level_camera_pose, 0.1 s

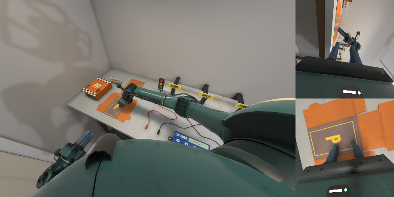R -186 569 447, -45 87 22, 43 0 90, 41. L -313 528 203, 43 1 90, 1 -100 0, 33. Base. Camera 588, 0 76 66, 100 0 0
R454642362455587522543500590041 L422632301543501590501400500033 B500500500

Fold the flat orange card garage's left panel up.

R454644361455586522543500590041 L422632301543501590501400501033
